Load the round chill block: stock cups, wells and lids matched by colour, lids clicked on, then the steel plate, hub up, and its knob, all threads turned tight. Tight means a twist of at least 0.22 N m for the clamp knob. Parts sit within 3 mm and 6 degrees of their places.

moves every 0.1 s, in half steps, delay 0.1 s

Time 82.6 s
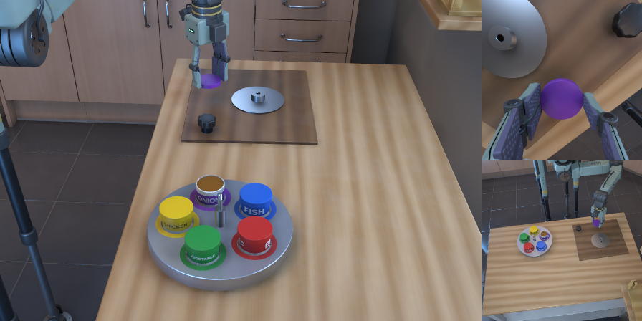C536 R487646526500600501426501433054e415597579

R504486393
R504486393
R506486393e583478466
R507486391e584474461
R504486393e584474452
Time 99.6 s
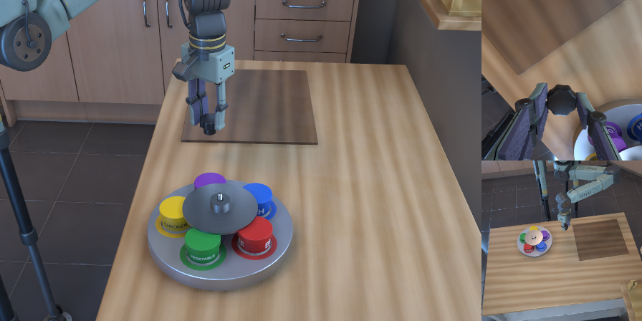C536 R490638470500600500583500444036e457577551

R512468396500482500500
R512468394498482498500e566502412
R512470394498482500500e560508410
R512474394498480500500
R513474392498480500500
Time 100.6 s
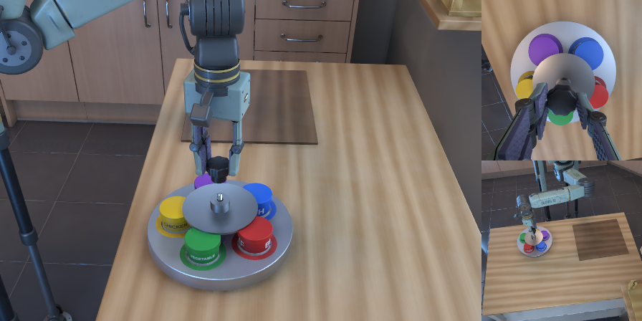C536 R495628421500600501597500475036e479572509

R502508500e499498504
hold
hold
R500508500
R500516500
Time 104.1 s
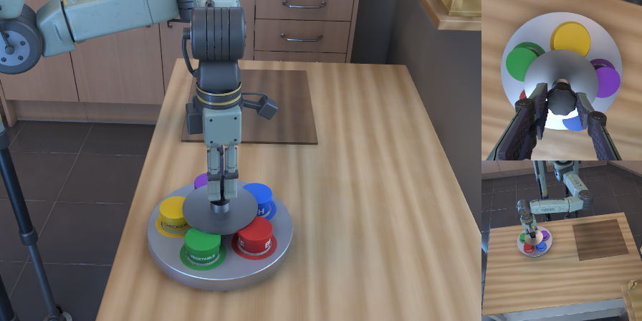C536 R496635421500600500512500599036e484589509

R500504500500612500500
R500504500500612500500e504522499
R500504500500610500500
R500504500500604500500e502516498
R500504500500566500500
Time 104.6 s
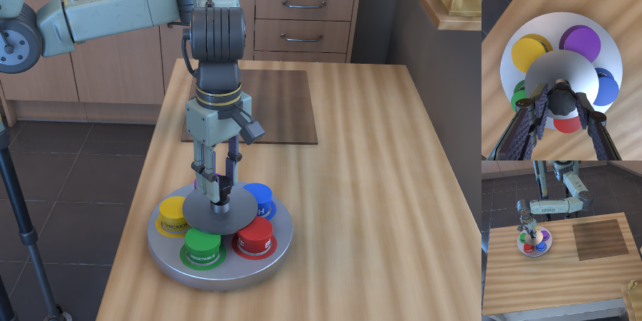C536 R496635421500600500586500551036e485594508

R500504500500526500500
hold
hold
R500504500500500500510
R500504500500500500509
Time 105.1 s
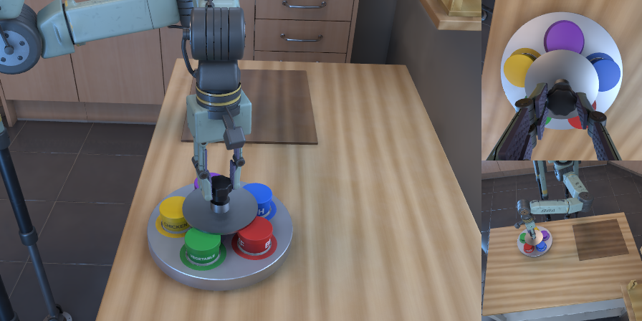C536 R496635421500600500595500532036e485594508

hold
hold
R500500502500490500500
R500500500500452500500
R500500500500412500500e497484503
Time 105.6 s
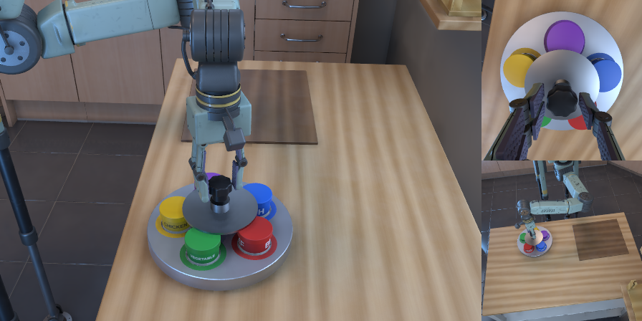C536 R496635421500600500592500539046e485594508

R500500500500394500500
R500498500500388500500e495476505
R500500500500388500500
R502498500500386500500e495478505
R500500500500386500500
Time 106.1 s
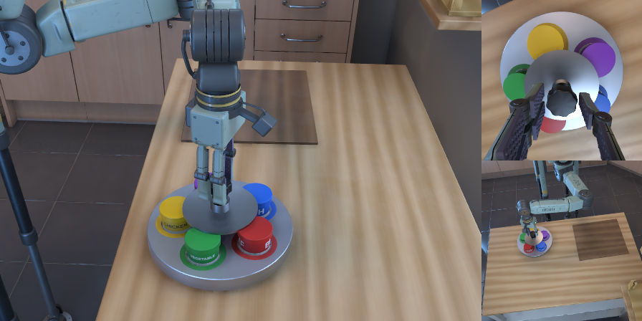C536 R496635421500600500518500598046e484588509

R500498500500388500500e493472503
R498500500500388500500
R500500500500388500500e493474503
R500500500500388500500
R500498502500386500500e491472502
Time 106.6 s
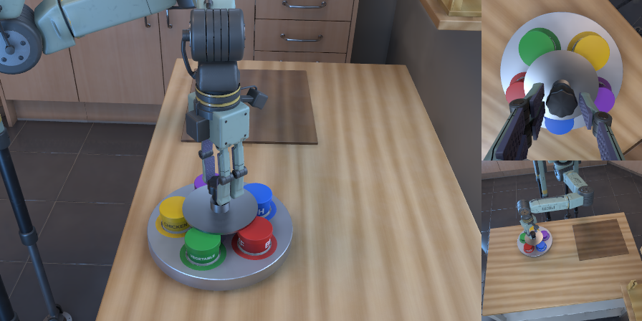C536 R496635421500600500425500566046e482582510

R500500500500386500500
R500500500500390500500e490470500
R500500500500386500500
R500498500500386500500e498494502
R500498500500386500500
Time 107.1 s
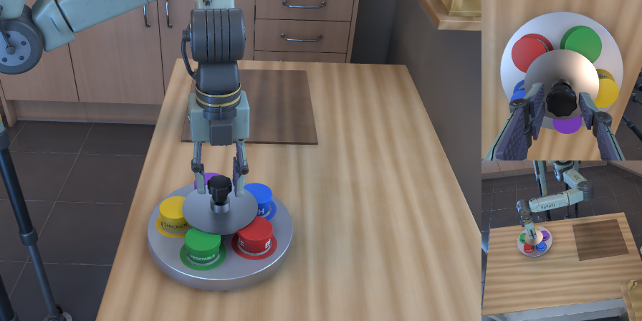C536 R496635421500600500410500457046e480576510

R502500500500388500500e502504500
R500500500500388500500e502506500
R500500500500388500500
R500500500500388500500e500502500
R500498500500390500500
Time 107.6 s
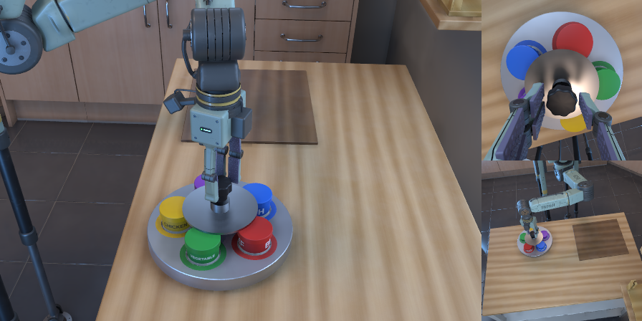C536 R496635421500600500481500402046e480576510

R500500500500388500500e498494500
R500500500500394500487e504508501
R500500500500432500500
R500500500500470500500
R500500500500494500500
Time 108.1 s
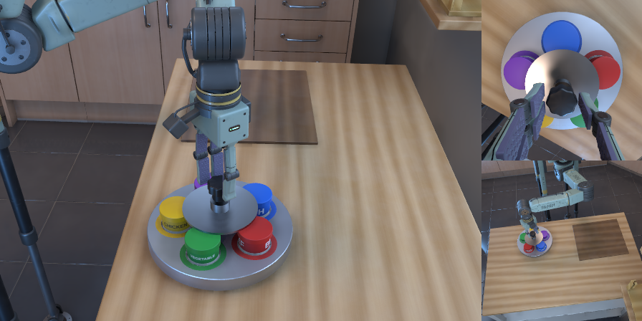C536 R496635421500600500559500419039e480577510

R500500500500512500500
R500500500500550500500
R500500500500590500500
R500500500500610500500e508528500
R500500500500614500500
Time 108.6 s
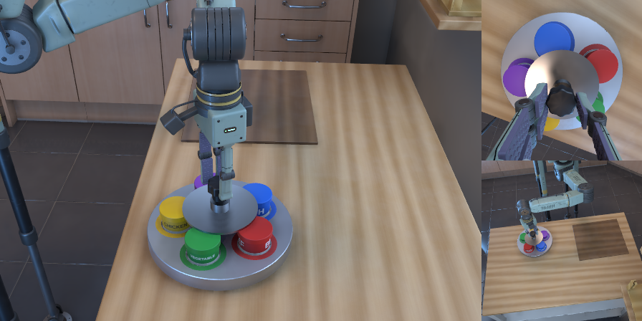C536 R496635421500600500518500402037e482582510

R500500500500612500500e506524499
R500500500500612500500
R500500500500614500500e506526499
R500500500500614500500e504520499
R500500500500614500500
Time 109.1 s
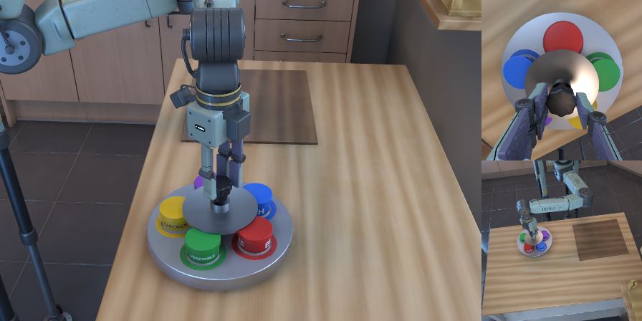C536 R496635421500600500425500434037e484588509

R500500500500614500500e504522499
R500500500500614500500e502510500
R500500500500612500500e497488503
R502500500500612500500e497490503
R502500500500614500500
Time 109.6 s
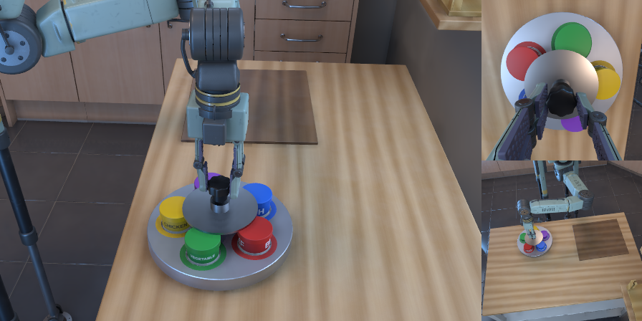C536 R496635421500600500409500541037e484589509

R502500500500614500500e502510498
R502500500500614500500e498486502
R502500500500614500500e498488502
R502500500500612500500
R502500500500616500500e504516493
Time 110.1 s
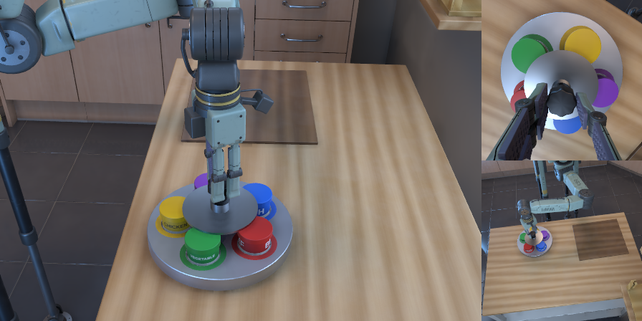C536 R496635421500600500479500598037e484591509

R500500498500614500500e498490500
R500500498500614500500e498486502
R500500500500614500500
R500500500500614500500e503514495
R500500498500606500500
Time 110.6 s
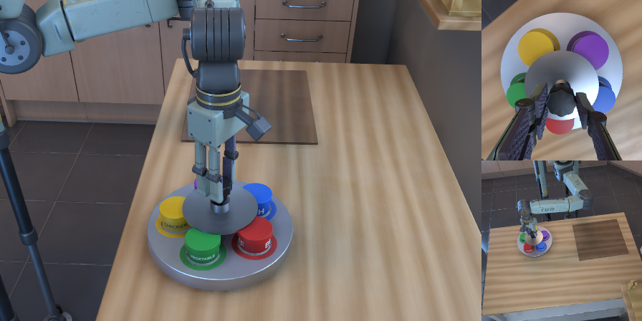C536 R496635421500600500574500567037e484591509

R500500498500568500500
R500500498500524500500
hold
hold
R500500500500500500510
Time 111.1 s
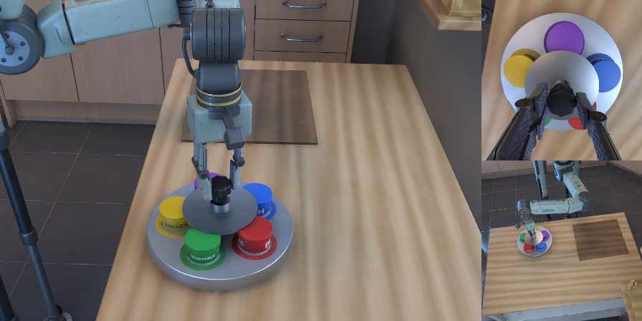C536 R496635421500600500595500532037e485593508

R500500500500500500508
hold
hold
R500502500500474500500e498488500
R500502500500430500500
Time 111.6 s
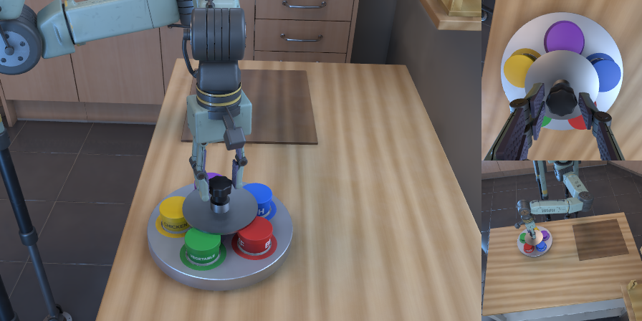C536 R496635421500600500592500539045e484592508

R500500500500398498500
R500498500500390500500e495476503
R500498500500386500500
R500500500500388500500e495478503
R500500500500386500500
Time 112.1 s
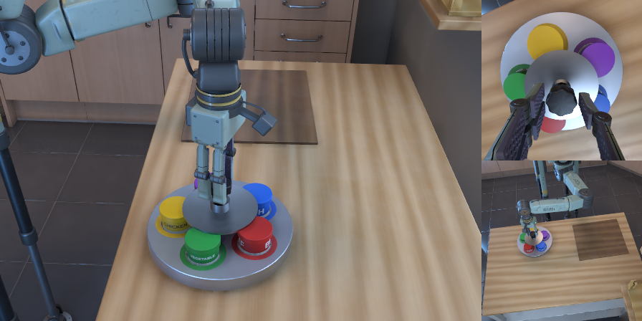C536 R496635421500600500518500598045e483587509

R500500500500388500500e493474503
R500500500500386500500
R500500500500386500500e491470502
R500500500500386500500
R500498500500386500500e491472502
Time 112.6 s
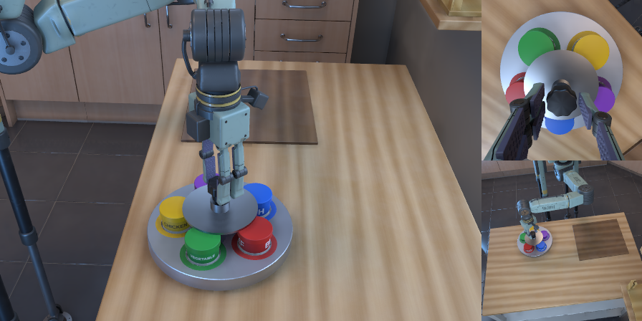C536 R496635421500600500425500566045e481580510

R500500500500386500500
R500500500500388500500
R500500500500386500500e498496502
R500500500500386500500
R500500500500386500500e502504500
